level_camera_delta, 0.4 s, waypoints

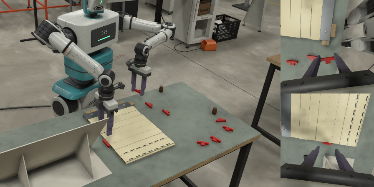R -88 908 1216, 0 100 0, 57 0 -82, 65. L 62 939 1628, 0 100 0, -77 0 64, 56. Base. Camera 1006, 4 50 86, 100 -8 0

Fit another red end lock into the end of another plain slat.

R500500500500500500500 L519495458500410501494 B500500500
